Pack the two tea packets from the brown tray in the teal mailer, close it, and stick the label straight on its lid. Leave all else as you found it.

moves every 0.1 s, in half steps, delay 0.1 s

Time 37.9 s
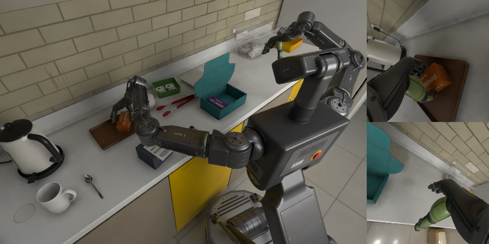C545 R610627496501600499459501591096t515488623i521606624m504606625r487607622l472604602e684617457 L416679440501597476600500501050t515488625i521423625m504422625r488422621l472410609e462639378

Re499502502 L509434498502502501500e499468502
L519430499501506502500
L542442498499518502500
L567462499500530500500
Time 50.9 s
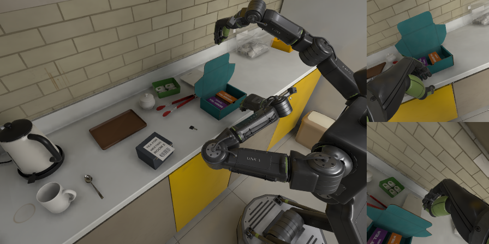C545 R536600484482596523440471574000t514541623i521551625m505549625r488551622l472553609e628594440 L576658430512591540562524425024t515473624i521434625m504433625r487433622l472431609e523647356

hold
Rt501503500
hold
hold
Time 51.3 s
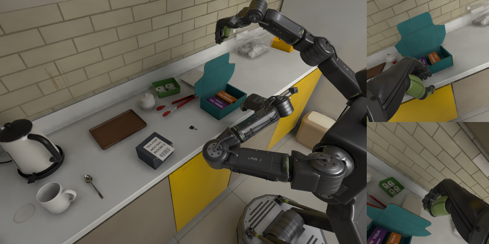C545 R537600485482596523440471574000t515541624i521551625m505549625r488551622l472553609e628594440 L576658430512591540562524425024t515473624i521434625m504433625r487433622l472431609e523647356

R506508499 L492498505
R506522501 L475498513
R505536503 L452498524
R503542502 L432498533
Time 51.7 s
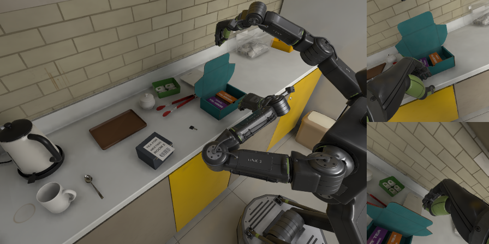C545 R537603485482596523440471574000t515541624i521551625m505549625r488551622l472553609e630595443 L572658432512591540561524425024t515473624i521434625m504433625r487433622l472431609e523647354

R503538502 L419498539
R504528500 L411498541
R504514500 L410498543e494498472
R504504498500498500500 L411496544e494494480
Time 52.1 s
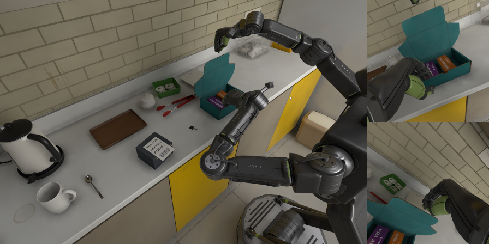C545 R537611485482596523440471574000t515541624i521551625m505549625r488551622l472553609e633598449 L554658440513591539562524425024t515473624i521434625m504433625r487433622l472431609e520649346

L419496539
R504498500 L432496533
L452498524499500502500
Rt500502499i500498499 L472496515
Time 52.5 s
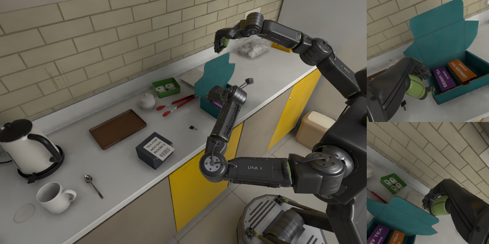C545 R537611485482596523439471574000t515541624i521551625m505549625r488551622l472553609e633599449 L537658449512591539562524425024t515473624i521434625m504433625r487433622l472431609e520648344

L489496507
hold
hold
L503498499
hold
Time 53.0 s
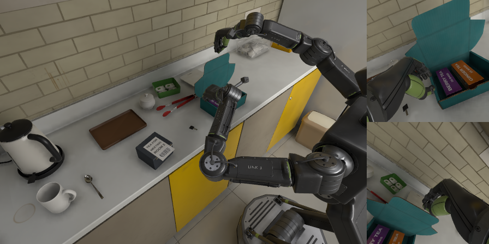C545 R537611485482596523439471574000t515541624i521551625m505549625r488551622l472553609e634599450 L534658450512591539561524425024t515473624i521434625m504433625r487433622l472431609e520647344

hold
R506512499 L506514501
R507524500499500502500 L506530501
R508526503 L506534501
R506522501t500503499i500497499 L503528502
